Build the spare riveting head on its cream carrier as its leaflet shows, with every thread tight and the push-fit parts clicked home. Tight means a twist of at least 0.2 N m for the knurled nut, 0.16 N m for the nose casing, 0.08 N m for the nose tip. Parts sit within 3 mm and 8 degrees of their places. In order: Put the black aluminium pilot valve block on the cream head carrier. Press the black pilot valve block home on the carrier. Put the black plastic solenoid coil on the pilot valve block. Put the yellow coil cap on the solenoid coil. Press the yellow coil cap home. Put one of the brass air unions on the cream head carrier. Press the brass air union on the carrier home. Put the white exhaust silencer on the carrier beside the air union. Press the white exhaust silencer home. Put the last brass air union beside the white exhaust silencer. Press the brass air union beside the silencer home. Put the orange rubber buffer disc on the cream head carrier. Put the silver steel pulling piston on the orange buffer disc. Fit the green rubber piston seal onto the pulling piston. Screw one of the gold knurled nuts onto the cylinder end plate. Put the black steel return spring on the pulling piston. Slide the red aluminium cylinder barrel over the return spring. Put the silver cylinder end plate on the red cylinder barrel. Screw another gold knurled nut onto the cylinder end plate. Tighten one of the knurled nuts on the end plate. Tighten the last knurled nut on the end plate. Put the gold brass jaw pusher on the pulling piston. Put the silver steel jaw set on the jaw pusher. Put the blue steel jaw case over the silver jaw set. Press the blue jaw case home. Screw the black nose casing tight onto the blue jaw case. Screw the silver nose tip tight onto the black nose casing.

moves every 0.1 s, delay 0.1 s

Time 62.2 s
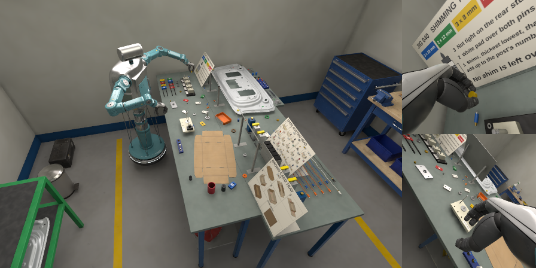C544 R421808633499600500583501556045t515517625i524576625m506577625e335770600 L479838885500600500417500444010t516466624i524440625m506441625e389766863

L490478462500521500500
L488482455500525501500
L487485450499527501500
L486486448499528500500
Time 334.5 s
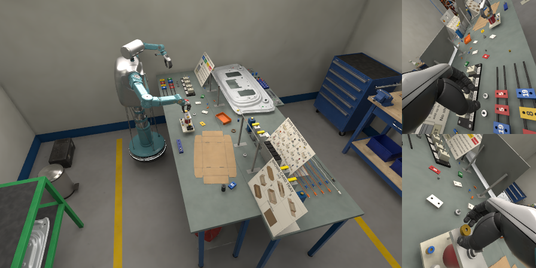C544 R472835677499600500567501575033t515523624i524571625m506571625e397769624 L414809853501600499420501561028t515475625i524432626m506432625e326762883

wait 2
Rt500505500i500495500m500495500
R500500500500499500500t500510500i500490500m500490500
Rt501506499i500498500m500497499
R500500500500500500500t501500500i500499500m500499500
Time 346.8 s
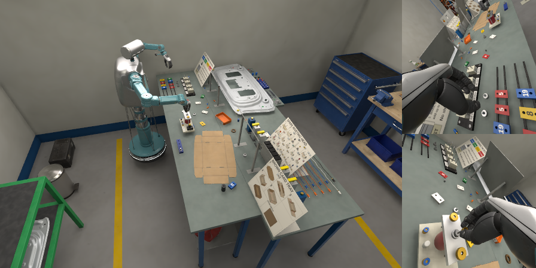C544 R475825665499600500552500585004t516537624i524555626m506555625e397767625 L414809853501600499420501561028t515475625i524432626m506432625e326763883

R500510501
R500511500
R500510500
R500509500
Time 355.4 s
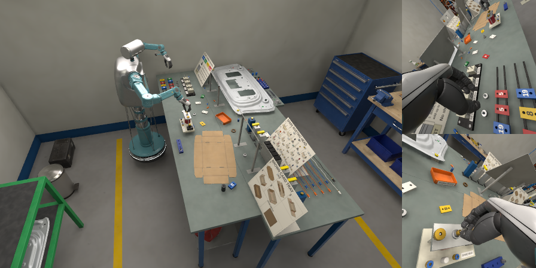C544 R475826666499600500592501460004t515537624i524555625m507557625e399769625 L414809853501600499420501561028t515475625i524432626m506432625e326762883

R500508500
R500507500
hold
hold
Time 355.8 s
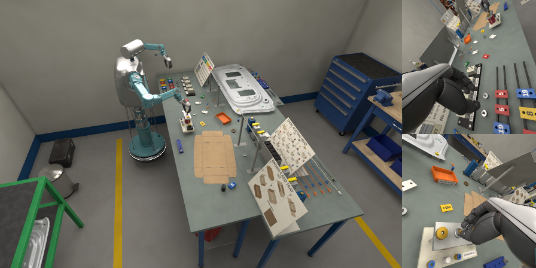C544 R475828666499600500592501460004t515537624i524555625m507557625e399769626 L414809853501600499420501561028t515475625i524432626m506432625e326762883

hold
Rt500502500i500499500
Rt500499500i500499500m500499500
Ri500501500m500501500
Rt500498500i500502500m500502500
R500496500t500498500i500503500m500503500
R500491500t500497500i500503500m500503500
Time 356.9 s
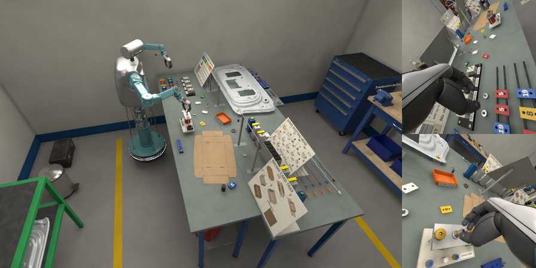C544 R474821667499600500594501465015t515532624i524562625m507562625e397767624 L414809853501600499420501561028t515475625i524432626m506432625e326762883

R490483513500477500500t500488500i500511500m500511500
R488488515500472500500
R487492517501469500500
R487493518501468501500
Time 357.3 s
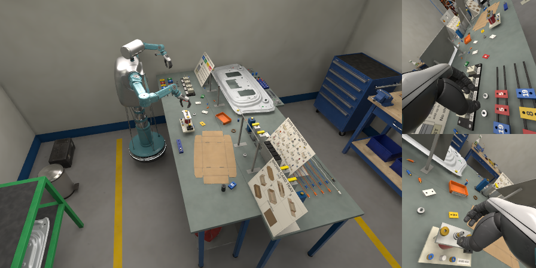C544 R470815672499600500600501499039t515520624i524574625m507574625e391764622 L414809853501600499420501561028t515475625i524432626m506432625e326762883

R487494517500468501500
R487494517500468500500
R487494518501468500500
R487493518501467500500
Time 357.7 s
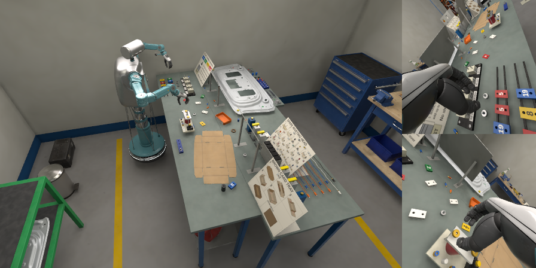C544 R464812680499600499590501544040t515519624i524574625m507574625e389763620 L414809853501600499420501561028t515475625i524432626m506432625e326762883

R487494518501467500500
R487494517500469500500
R488495515500472500500
R490496513500477500500
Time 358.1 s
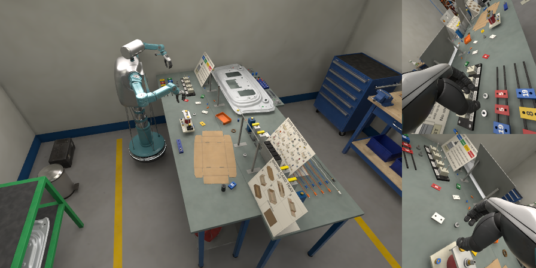C544 R459810687500600500561501579040t515519624i524574625m507574625e391764621 L414809853501600499420501561028t515475625i524432626m506432625e326762883

R493497509500483500500
R496498506500489500500
R498499502
hold
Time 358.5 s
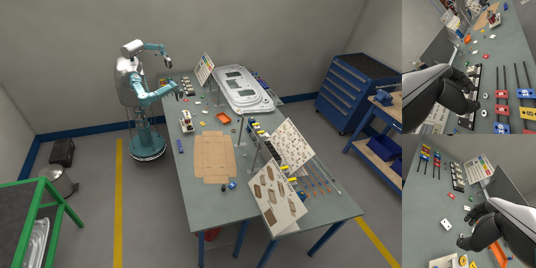C544 R456809691500600500542500591040t515519624i524574625m507574625e394764623 L414809853501600499420501561028t515475625i524432626m506432625e326762883

R500500500
hold
hold
B500497497
B501490487
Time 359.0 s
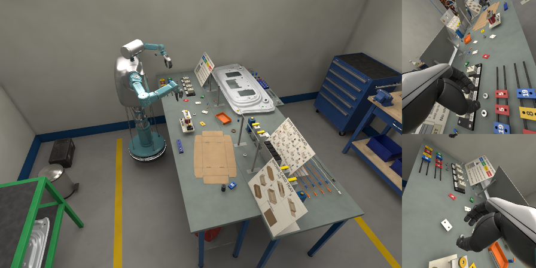C544 R456808690500600499542501591040t515519624i524574625m507574625e393764622 L415809853501600499421501561028t515475625i524432626m506432625e327762883

B503480474
B504469460
B504460448
B505453439
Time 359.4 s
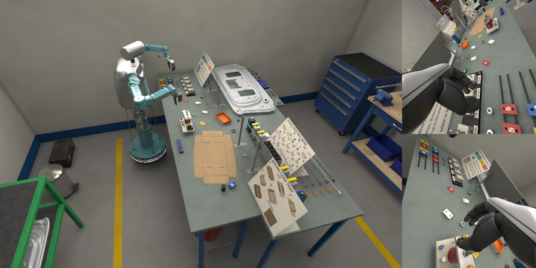C544 R453808665500600499552501585040t515519624i524574625m507574625e383764605 L431810831500600498428501569028t515475625i524432626m506432625e347762871

B505448432
B505445428
B504444427
B504445429
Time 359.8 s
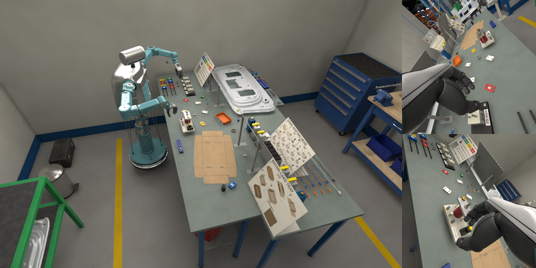C544 R440809619500600500569500572040t515519624i524574625m507574625e358764575 L454810786500600499445501583028t515475625i524432626m506432625e380762843

B504449433
B504454439
R500499502500499500500 B504461449
B504470460
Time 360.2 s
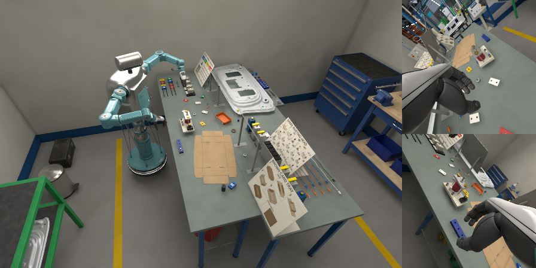C544 R420809581500600500581500558040t515519624i524574625m507574625e332764554 L465809743500600499461501592028t515475625i524432626m506432625e404762813

B503480473
B501491487
B503497493
R500499502 B510495486
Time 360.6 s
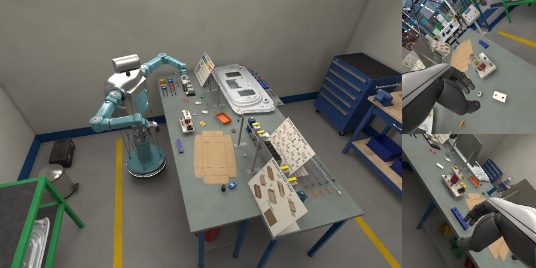C544 R413808572500600500584500554040t515519624i524574625m507574625e324764549 L467809731500600499466501594028t515475625i524432626m506432625e410762804

B519488471
B527481457
B535475446
B540471438
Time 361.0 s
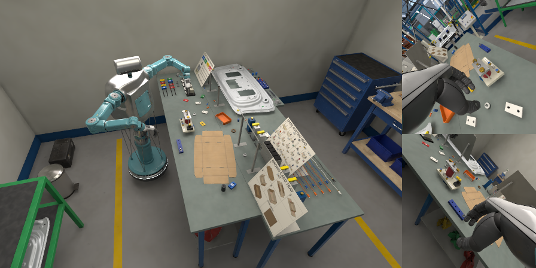C544 R407808554500600500590500543040t515519624i524574625m507574625e316764541 L479809705500600498478501598028t515475625i524432626m506432625e431762785

B543468432
B545467428
B546466427
B544467429
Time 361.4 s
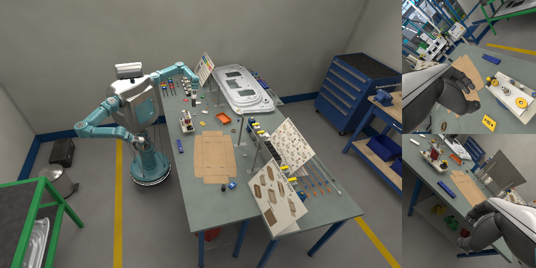C544 R391808522500600500597500523040t515519624i524574625m507574625e298764530 L494809654499600499499501600028t515475625i524432626m506432625e464762743

B541470434
B536474441
B530479451
B523484463
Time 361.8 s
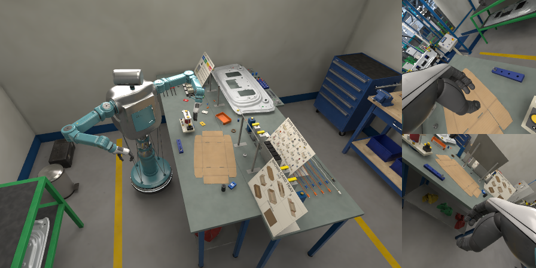C544 R371809499500600500600500505040t515519624i524574625m507574625e282764524 L497809610499600499518501598028t515475625i524432626m506432625e484762703

B515490476
B507496490
hold
hold
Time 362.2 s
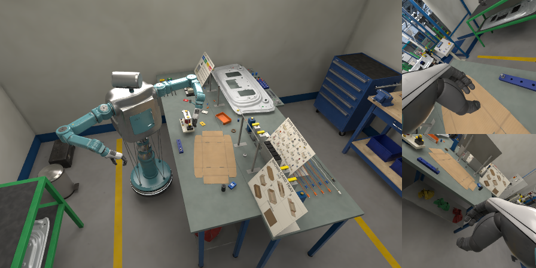C544 R366808495500600500600500501040t515519624i524574625m507574625e278764523 L496809601499600499522501598028t515475625i524432626m506432625e487762693

hold
hold
hold
hold
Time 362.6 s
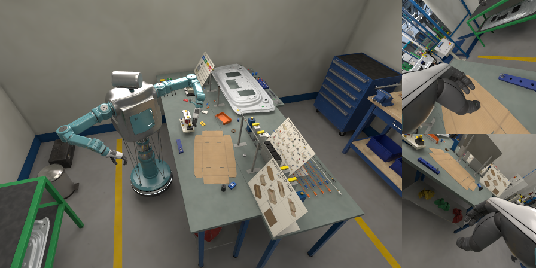C544 R366808495500600500600500501040t515519624i524574625m507574625e278764523 L496809600499600499522501598028t515475625i524432626m506432625e487762693

hold
hold
L500499500
R500499500e500504500 Le500504500
Re500508499 Le500508500
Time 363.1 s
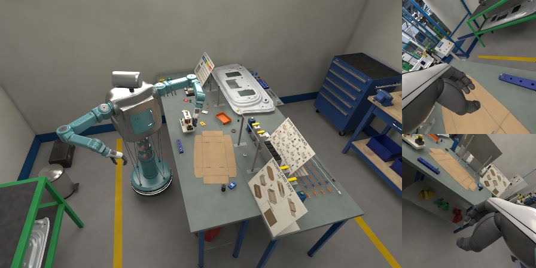C544 R367808495500600500600500501040t515519624i524574625m507574625e278765523 L496809600499600499522501598028t515475625i524432626m506432625e487763693

Re500510499 Le501511500
Re501511499 Le501512499
Re501513498 Le501514499
Re501515498 Le502515498
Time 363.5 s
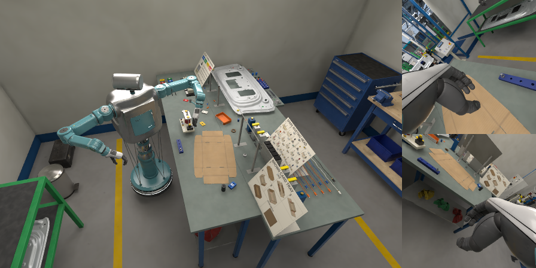C544 R366808495500600500600500501040t515519624i524574625m507574625e279770522 L496809601499600499522501598028t515475625i524432626m506432625e487768693

R500499500e502516497 Le502517498
R500499500e502517497 Le502518497
Re503518496 L500499500e503518497
Re503518496 Le503518496
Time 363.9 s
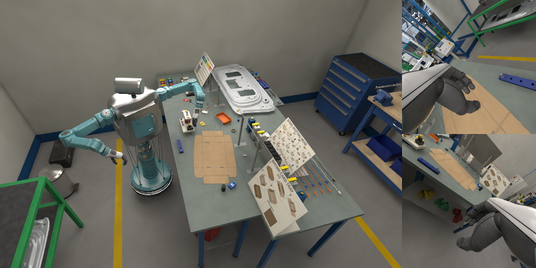C544 R366808495500600500600500501040t515519624i524574625m507574625e280777521 L496809601499600499522501598028t515475625i524432626m506432625e488775692

Re504518495 Le503518496
Re504518495 Le504518495
Re505518494 Le504518495
Re505519494 Le504518494
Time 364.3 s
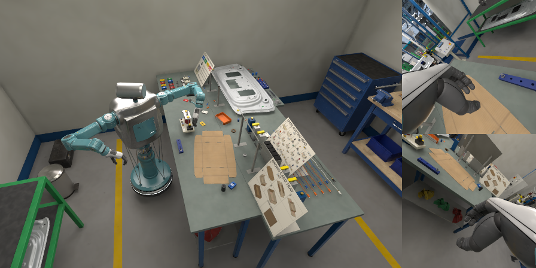C544 R366808495500600500600500501040t515519624i524574625m507574625e281784519 L496809601499600499522501598028t515475625i524432626m506432625e490783690

Re506519494 Le505518494
R500501500e506518493 Le505518493
Re507518493 L500501500e505518493
Re507517493 Le505516493
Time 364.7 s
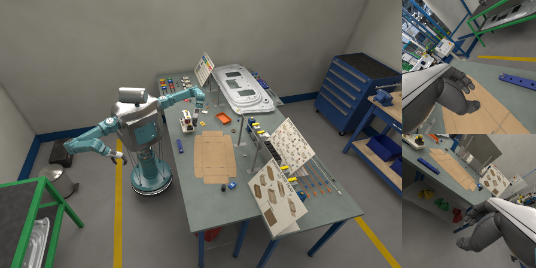C544 R366808495500600500600500501040t515519624i524574625m507574625e284792516 L496809601499600499522501598028t515475625i524432626m506432625e492791688

Re506514494 Le504513494
Re504510495 L500500499e503509495
R500501500e503506497 Le502506497
Re502504498 L500501500
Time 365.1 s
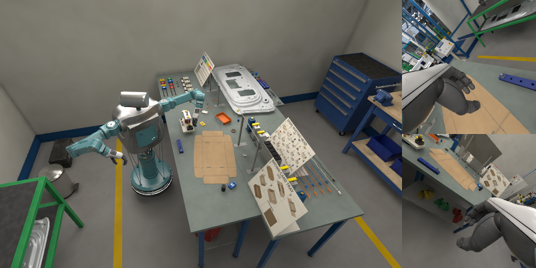C544 R366808495500600500600500501040t515519624i524574625m507574625e286797514 L496809600499600499522501598028t515475625i524432626m506432625e493795686

hold
hold
hold
hold
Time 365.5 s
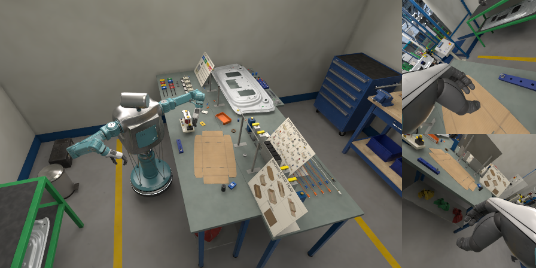C544 R366808495500600500600500501040t515519624i524574625m507574625e286797514 L496809601499600499522501598028t515475625i524432626m506432625e493795685

L506503501499497500500
L513505502498493500500
L524508503497486500500
L533511504496481500500
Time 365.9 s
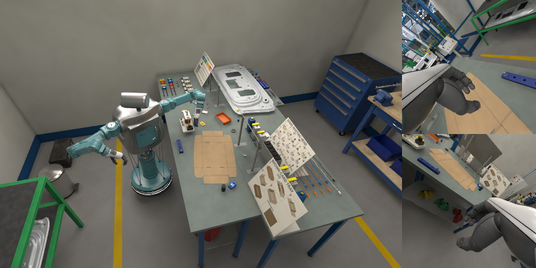C544 R366808495500600500600500501040t515519624i524574625m507574625e286797514 L502811601499600496511504599028t515475625i524432626m506432625e492796688

L542515506495475500500
L548518508494471499500
L552518508493470498500
L552518508493469497500
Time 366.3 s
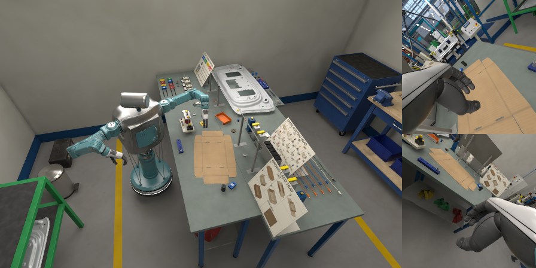C544 R366808495500600500600500501040t515519624i524574625m507574625e286797514 L521818604503599488473512595028t515475625i524432626m506432625e488797694

L552518507494469497500
L551518508494469496500
L549518512495471496500
L546517518497472496500
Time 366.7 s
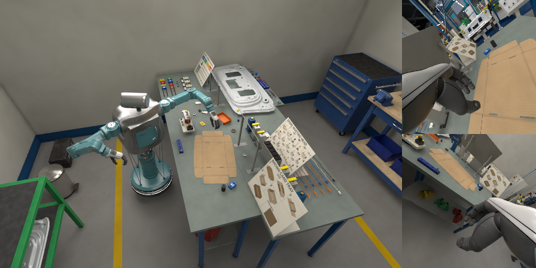C544 R366808495500600500600500501040t515519624i524574625m507574625e286797514 L543825607513598484436521574028t515475625i524432626m506432625e487798695

L542515525498474496500
L539514531499476497500e499503503
L537513537500477498500e498503503
L536513539500478499500e499502502
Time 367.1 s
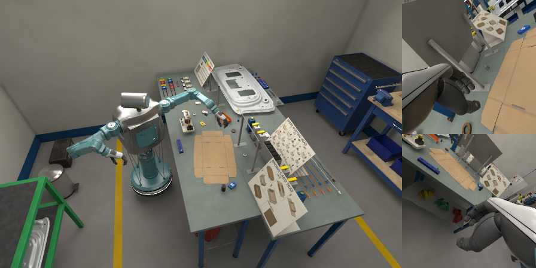C544 R366809495500600500600500501040t515519624i524574625m507574625e286798514 L560831620521597488415524547028t515475625i524432626m506432625e486799696

L535513541500479500500e500501501
L535513541500479500500e502501499
L535513541500479499500e504501495
L535512540501479499500e506501492
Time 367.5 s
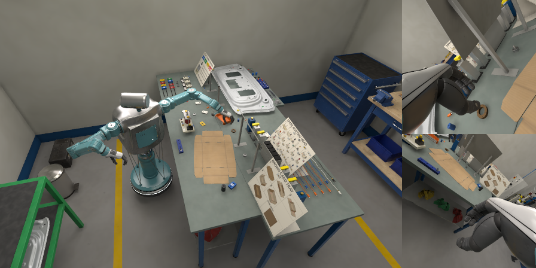C544 R366808495500600500600500501040t515519624i524574625m507574625e286797514 L575837637524597495405525519028t515475625i524432626m506432625e487799695

L534513541501479500500e508502489
L533514541500480500500
L531515541500482499500
L529515540501484499500
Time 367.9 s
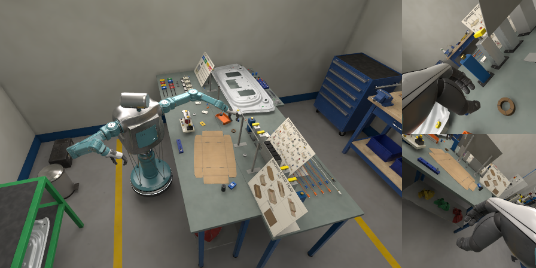C544 R366808495500600500600500501040t515519624i524574625m507574625e286797514 L589842655524597502403524491028t515475625i524432626m506432625e491800690

L526517540501485500500
L522518539500487500500
L519516536500489499500
L515514531500491499500
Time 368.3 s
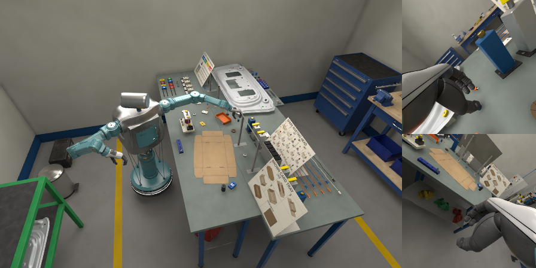C544 R366808495500600500600500501040t515519624i524574625m507574625e286797514 L598849672523597507407524473028t515475625i524432626m506432625e494802684

L511510521500494500500
L507506513501497500500
L504503506501498499500
hold
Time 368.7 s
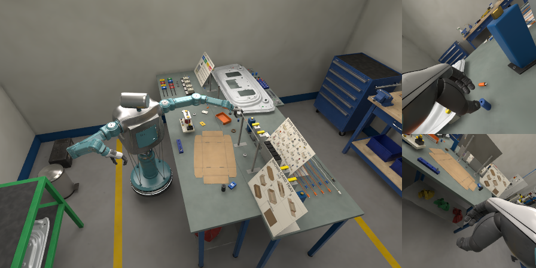C544 R366808495500600500600500501040t515519624i524574625m507574625e286797514 L602852679523597509409525467028t515475625i524432626m506432625e496804679

L500501500500500500500
hold
hold
L500509500
